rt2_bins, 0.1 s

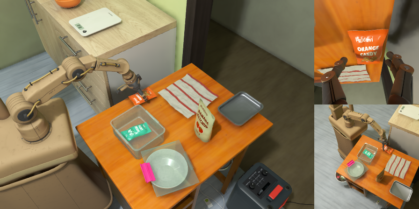R 539 119 828, 33 7 -94, -19 98 1, 84, tips 0 -50 122, 10 49 123, -10 49 123. Camera 291 -746 1773, 24 61 -76, 93 -37 -1

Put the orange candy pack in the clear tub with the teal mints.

0 128 128 127 128 128 128 54 128 128 128 128 128 128 128 128 128
